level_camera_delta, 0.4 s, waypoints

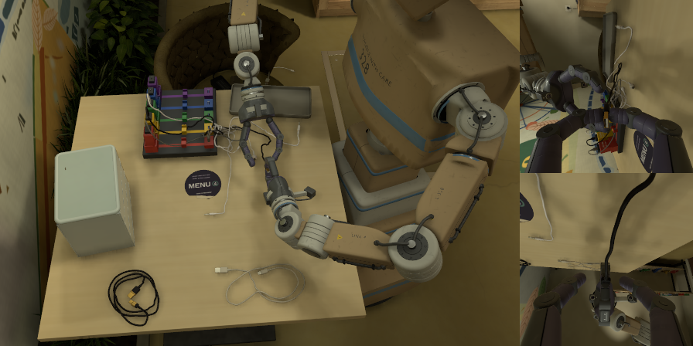R 26 1013 759, 20 60 -78, 97 -1 25, 45, tips 0 -37 151, 0 25 148. L 31 1020 734, -24 26 94, 5 97 -25, 2, tips 0 10 130, 0 -9 131. Base. Camera 1124, 1 82 57, 100 -1 0

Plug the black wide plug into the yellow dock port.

R500500500500500500481t500515494i500496499 L500499500500500500498t500480483i500532469 B500500500
